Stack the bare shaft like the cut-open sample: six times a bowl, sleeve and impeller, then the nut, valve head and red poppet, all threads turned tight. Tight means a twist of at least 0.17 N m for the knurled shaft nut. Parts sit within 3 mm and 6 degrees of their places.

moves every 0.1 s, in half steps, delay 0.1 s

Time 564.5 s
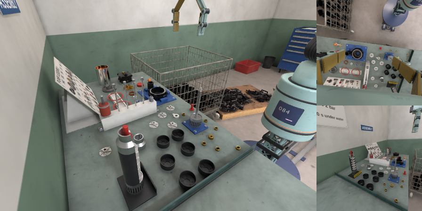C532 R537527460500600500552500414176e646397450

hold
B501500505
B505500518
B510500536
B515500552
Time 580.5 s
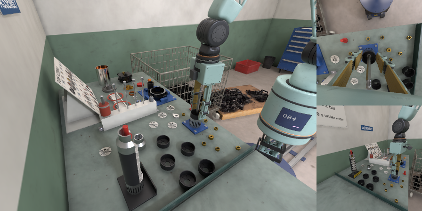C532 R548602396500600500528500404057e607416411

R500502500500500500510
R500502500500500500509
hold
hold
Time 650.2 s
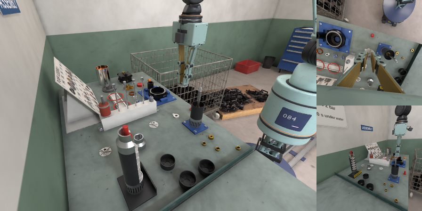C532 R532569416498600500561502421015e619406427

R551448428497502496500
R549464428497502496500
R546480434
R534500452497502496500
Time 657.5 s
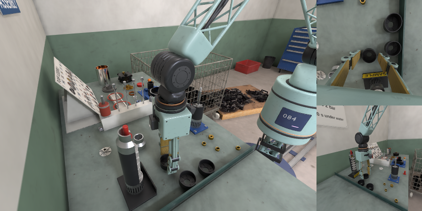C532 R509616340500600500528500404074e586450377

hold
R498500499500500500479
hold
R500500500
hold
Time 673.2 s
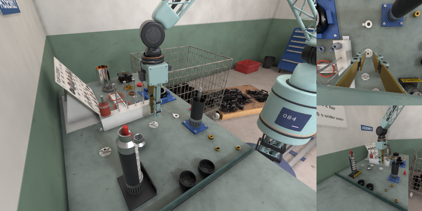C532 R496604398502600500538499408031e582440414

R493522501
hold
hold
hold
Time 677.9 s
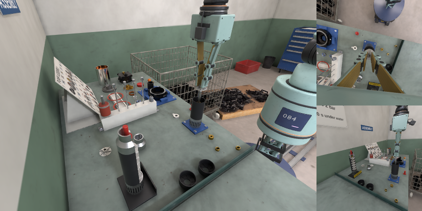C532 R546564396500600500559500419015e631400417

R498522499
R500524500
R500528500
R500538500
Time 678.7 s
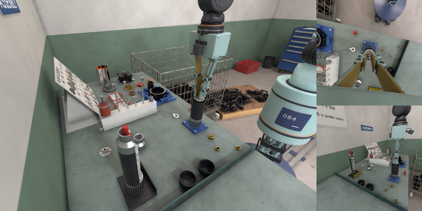C532 R546577396500600500559500419015e623405415

hold
hold
hold
R500494500
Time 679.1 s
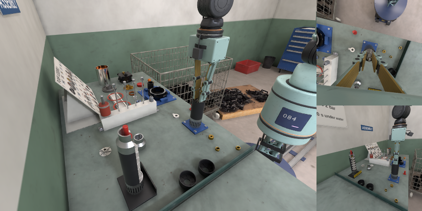C532 R546580396500600500559500419022e621406415

R500488500500500500491
R500488500
hold
R500506500
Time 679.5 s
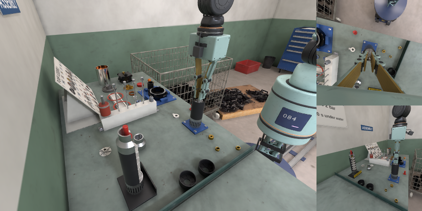C532 R546578396500600500559500419013e622405415

R500514500
R500518500
R500516500
R500510500
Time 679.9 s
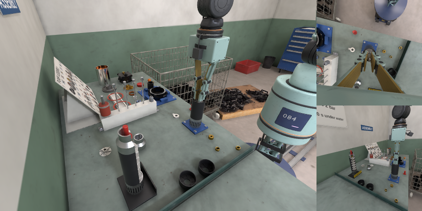C532 R546581396500600500559500419013e621406415

hold
hold
R500488500500502500500
R500464500500504500540
R502434501500512500540
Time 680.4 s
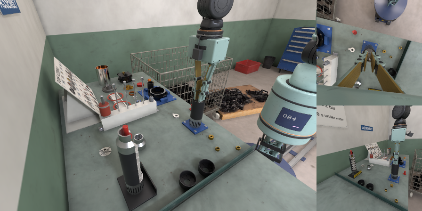C532 R546580396500600500559500419013e621406415

R500418500500522500540
R498420495500526500540
R496436487501524498540
R490462468501524498534
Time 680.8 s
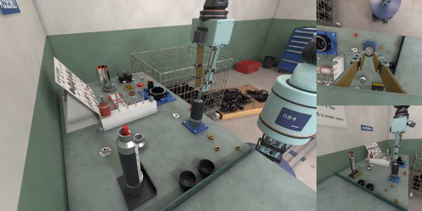C532 R546565396499600499548500412040e631400417

R483484446501526498500
R476508424500528500500
R473522414500532500500
R474532412500534500500
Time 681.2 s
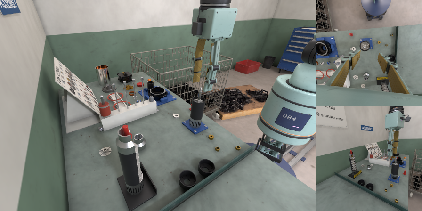C532 R543560385500600500530500405074e631401413

R471538413497534501500
R474544416497534501500
R475546419497534501500
R476548417496534503500
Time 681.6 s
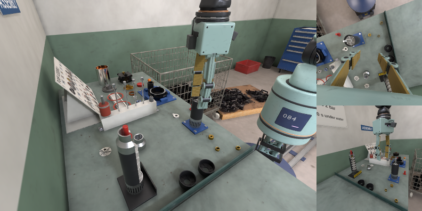C532 R538566369501600501508501400074e621409401

R475550419496534503500
R476554422496534503500
R475556423496534503500
R477556427496534503500
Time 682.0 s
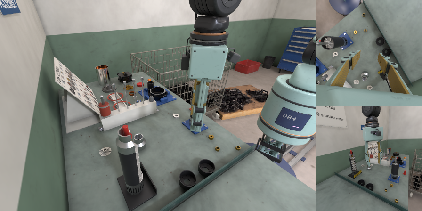C532 R532578350501600502479502402074e612419389

R477560427496534503500
R478566430496534503500
R479568433496534503500
R481568442498532504500
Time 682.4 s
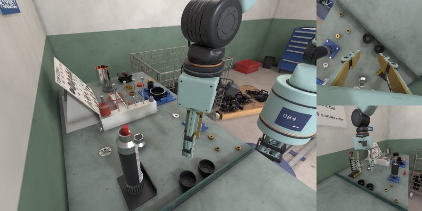C532 R527589336501600501457502410074e604430378

R486568454498528504500
R492556471496518503500
R496540487
R496522498
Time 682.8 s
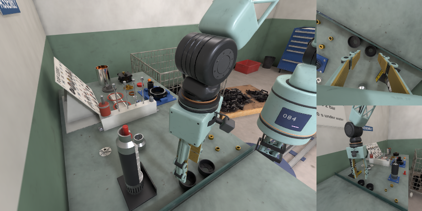C532 R524605324501600502437502422074e597441369

hold
hold
R500498500
R500502500
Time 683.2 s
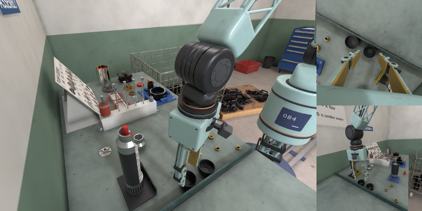C532 R523607324500600500437501422074e596442369

R500516500
R499530497
R499538497
R500534500
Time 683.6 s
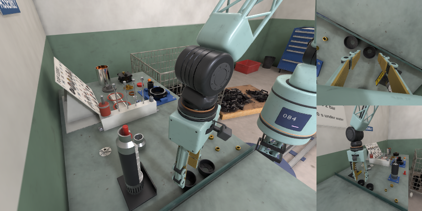C532 R523611323500600500437500422074e595444368

R500524500
R500512500
hold
hold
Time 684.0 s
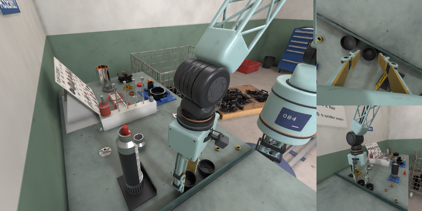C532 R523616323500600500437500422074e593447367

R500502500500500500479
hold
hold
hold
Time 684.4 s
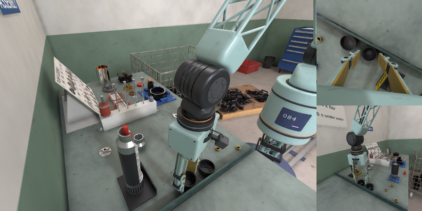C532 R523616323500600500437500422074e593447367

hold
hold
R502496501
R501478503500500500494
R502456505500498500500
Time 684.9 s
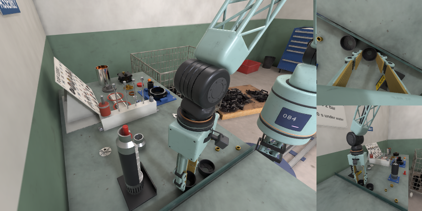C532 R523616323500600500437500422057e593447367

R505436521500490500500
R510424537500480500500
R515420553500474500500
R519420562501470498500
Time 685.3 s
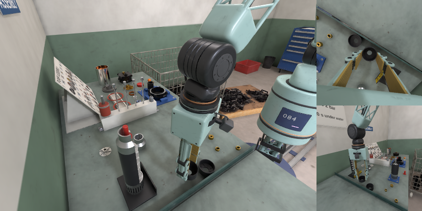C532 R524606326499600500441500419057e599438372

R519426567502470496500
R519430571504470497500
R520434574504470497500
R522434575504470497500
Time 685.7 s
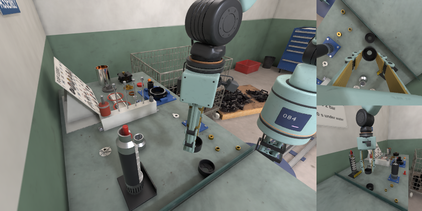C532 R529588342499600499463498407057e607424384

R521436576504470497500
R522438579504470497500
R523440582504470497500
R523442582504470497500
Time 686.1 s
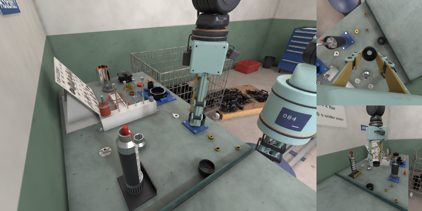C532 R533574358499600499485499401057e617413396

R524444583504470497500
R523448585504472497500
R524454587504470497500
R524460587504470497500
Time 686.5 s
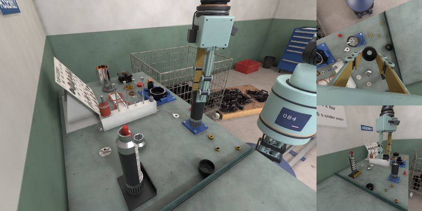C532 R538563373499600499504499400057e627404408

R523476582504474497500
R518492568504480497500
R513512545504488497500
R505522525
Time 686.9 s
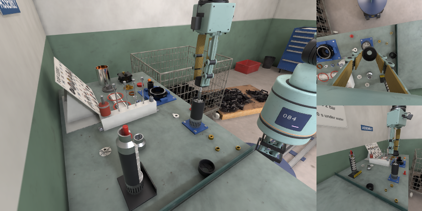C532 R544556392499600498526499403057e634399417

R500520509
hold
hold
hold
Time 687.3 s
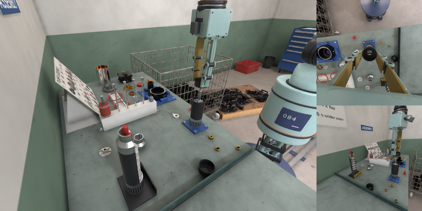C532 R544560395501600500528500404057e632400418

R500518500
R502538501
R500560500
R500568500
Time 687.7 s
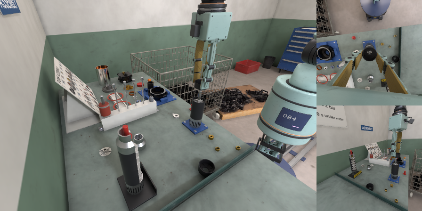C532 R544563395501600500528500404057e630401417

R500560500
R500542500
R500526500
R500518500
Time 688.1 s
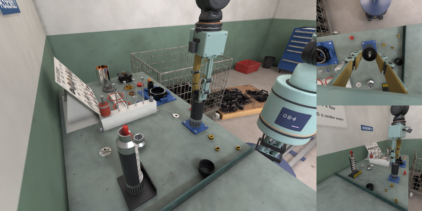C532 R544576395501600500528500404057e623405415

R502508501
hold
hold
R500502500500500500510
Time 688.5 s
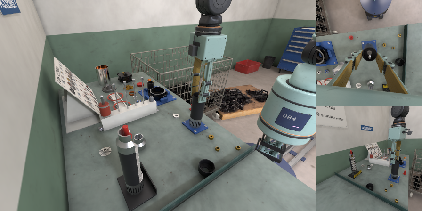C532 R544578395500600500528500404057e621406415

R500500500500500500509
R500500500
hold
R500496500
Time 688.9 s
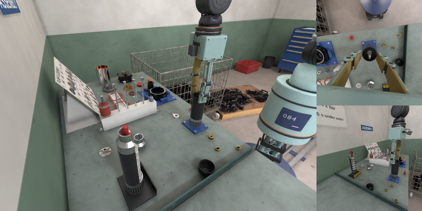C532 R544578395500600500528500404067e621406415

R500478500
R500454500500500500464
R500430500
R501416498
